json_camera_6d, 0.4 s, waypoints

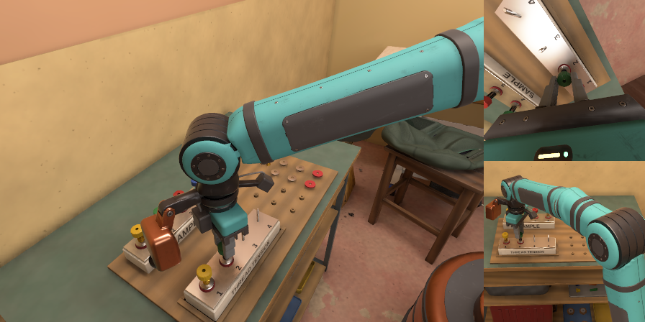R -34 162 554, 4 80 59, 53 48 -69, 25. Camera 1279, -4 -81 -59
{"arm": {"position": [-0.034, 0.162, 0.554], "rotation": [0.845, -0.346, 0.408, 0.533, 0.483, -0.695], "gripper": 0.025}}

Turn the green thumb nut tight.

{"arm": {"position": [-0.033, 0.161, 0.554], "rotation": [0.885, 0.242, -0.397, -0.463, 0.542, -0.701], "gripper": 0.000}}
